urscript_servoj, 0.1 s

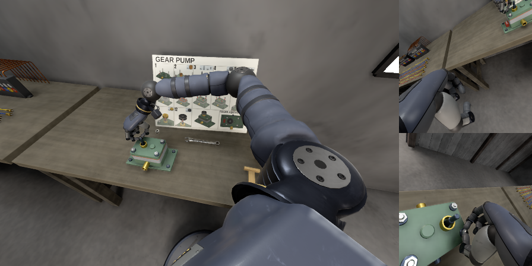R joints 87 42 -97 86 112 -51 -42, 569 -120 946, 0 0 -100, 23 97 0, 1, tips 15 34 107, 19 57 109, 7 44 65, -10 41 57, -21 40 52. L joints 88 100 -71 120 105 -68 -9, 399 400 1099, 0 0 -100, -87 50 0, 9, tips 18 -30 107, 18 -64 107, 7 -43 74, -10 -40 66, -22 -39 60. Torso joints 704. Base. Head -42 48. Camera 107 -52 1414, 50 -45 -74, -67 -74 0
servoj([1.5213, 0.7248, -1.6943, 1.5083, 1.9600, -0.8822, -0.7277]) # right
rq_move(252) # right
set_thumb([0.015, 0.034, 0.107]) # right
set_index([0.019, 0.057, 0.109]) # right
set_middle([0.007, 0.044, 0.065]) # right
set_ring([-0.010, 0.041, 0.057]) # right
set_little([-0.021, 0.040, 0.052]) # right
servoj([1.5357, 1.7439, -1.2368, 2.0905, 1.8270, -1.1926, -0.1625]) # left
rq_move(232) # left
set_thumb([0.018, -0.030, 0.107]) # left
set_index([0.018, -0.064, 0.107]) # left
set_middle([0.007, -0.043, 0.074]) # left
set_ring([-0.010, -0.040, 0.066]) # left
set_little([-0.022, -0.039, 0.060]) # left
set_torso([0.704])
set_base([0.000, 0.000, 0.0000])
set_head([-0.7320, 0.8380])

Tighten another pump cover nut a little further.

servoj([1.5234, 0.7272, -1.7028, 1.5110, 1.9429, -0.8660, -0.6914]) # right
rq_move(255) # right
set_thumb([0.021, 0.058, 0.090]) # right
set_index([0.024, 0.033, 0.091]) # right
set_middle([0.007, 0.045, 0.063]) # right
set_ring([-0.011, 0.042, 0.056]) # right
servoj([1.5359, 1.7380, -1.2350, 2.0874, 1.8249, -1.1948, -0.1592]) # left
rq_move(231) # left
set_thumb([0.017, -0.030, 0.107]) # left
set_index([0.017, -0.064, 0.107]) # left
set_middle([0.007, -0.043, 0.075]) # left
set_little([-0.021, -0.039, 0.060]) # left
set_base([0.000, 0.000, 0.0002])
